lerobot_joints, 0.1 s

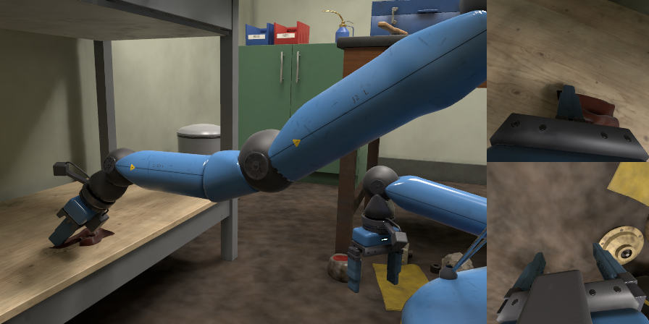R joints -41 18 84 0 -103 41, 432 90 157, 0 0 -100, 0 -100 0, 94. L joints 39 49 40 -17 -47 -154, 642 733 266, 38 59 -71, 84 -54 0, 0. Torso joints 16. Camera -259 666 590, 92 -35 -19, -36 -93 1
{"right_j1.pos": -40.9, "right_j2.pos": 18.1, "right_j3.pos": 84.5, "right_j4.pos": 0.0, "right_j5.pos": -102.6, "right_j6.pos": 40.9, "right_grip.pos": 100, "left_j1.pos": 38.9, "left_j2.pos": 48.9, "left_j3.pos": 39.7, "left_j4.pos": -17.5, "left_j5.pos": -47.0, "left_j6.pos": -154.3, "left_grip.pos": 0, "t1.pos": 16.5}

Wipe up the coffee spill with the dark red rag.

{"right_j1.pos": -40.9, "right_j2.pos": 18.1, "right_j3.pos": 84.4, "right_j4.pos": 0.0, "right_j5.pos": -102.6, "right_j6.pos": 40.9, "right_grip.pos": 100, "left_j1.pos": 39.6, "left_j2.pos": 48.7, "left_j3.pos": 39.6, "left_j4.pos": -17.4, "left_j5.pos": -46.8, "left_j6.pos": -154.4, "left_grip.pos": 0, "t1.pos": 16.4}
